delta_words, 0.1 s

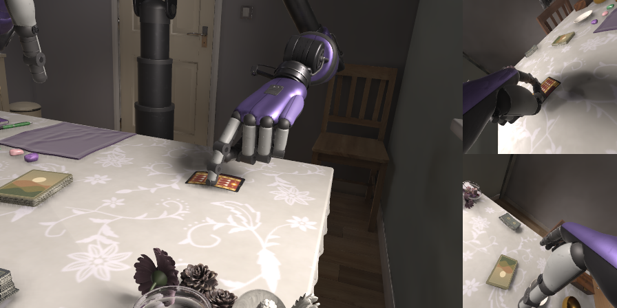R -423 116 698, 0 100 0, -31 0 -95, 168, tips 26 -18 216, 37 182 218, 7 183 219, -22 184 213, -49 181 180. L 61 324 828, -7 99 -11, 54 13 83, 0, tips 58 -136 166, 50 -192 212, 9 -71 112, -17 -66 103, -38 -66 96. Camera 1079, 2 32 95, 100 -7 0

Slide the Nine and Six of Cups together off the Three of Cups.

R right 0 tipaway 0 L left 1 down 3 near 4t500500500i500500500m500500500r500500500l500500500
